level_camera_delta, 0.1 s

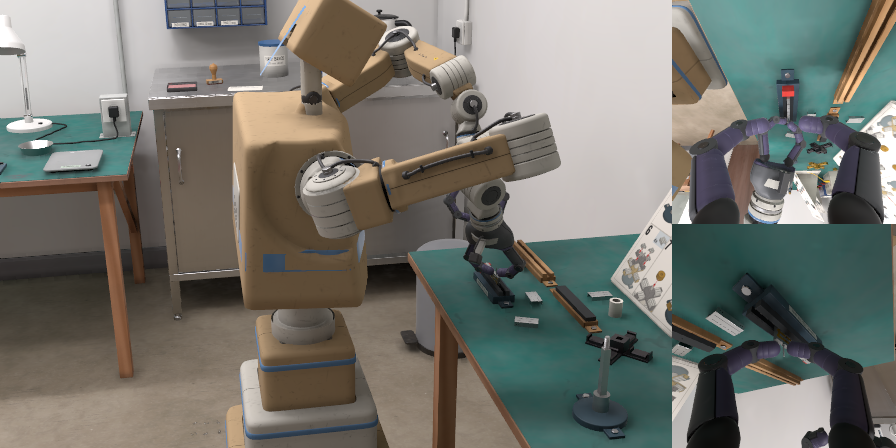R 300 689 1547, 21 91 37, -85 -1 52, 6, tips 0 -12 129, 0 11 131. L 279 613 1646, 6 92 -40, 99 1 16, 30, tips 0 24 130, 0 -23 130. Base. Camera 729, -1 35 94, 100 2 0

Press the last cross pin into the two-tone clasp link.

R500500500500500500512t500492501i500505500 L500500500500500500499t500500500i500500500 B500500500
